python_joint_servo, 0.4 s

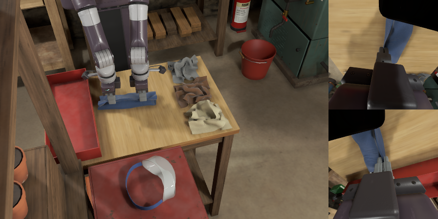R joints -12 66 19 58 1 37 -68, 544 -84 857, -1 1 -100, 98 -18 -1, 6. L joints -16 87 -16 68 0 41 -84, 567 44 858, 0 0 -100, -99 16 0, 2. Torso joints 813. Base. Camera 1568 -89 1874, -66 15 -74, 25 97 -3
right.servo_j([-0.212, 1.154, 0.336, 1.015, 0.012, 0.644, -1.192])
right.gripper.move(0.006)
left.servo_j([-0.278, 1.516, -0.274, 1.179, 0.004, 0.720, -1.461])
left.gripper.move(0.002)
torso.move(0.813)
base.move(0.000, 0.000, 0.000)

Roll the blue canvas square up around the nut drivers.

right.servo_j([-0.201, 1.231, 0.294, 0.936, 0.011, 0.686, -1.201])
right.gripper.move(0.005)
left.servo_j([-0.276, 1.597, -0.287, 1.039, 0.004, 0.789, -1.463])
left.gripper.move(0.003)
